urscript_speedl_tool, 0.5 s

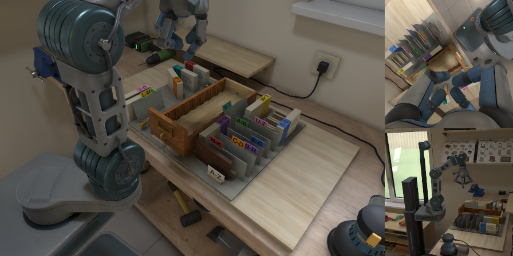R -14 271 592, 0 100 0, -83 0 56, 6, tips 0 -8 158, 21 0 124, 0 17 127, -21 0 124. Base. Camera 604, 1 65 76, 100 -2 0

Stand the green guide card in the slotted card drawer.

speedl(in_tool([0.000, 0.000, 0.000, 0.00, 0.00, 0.00]), a=5)
rq_move(242)
set_thumb([0.000, -0.019, -0.001])
set_index([0.000, 0.000, 0.000])
set_middle([0.000, -0.020, 0.005])
set_ring([0.000, 0.000, 0.000])
set_base([0.000, 0.000, 0.000])
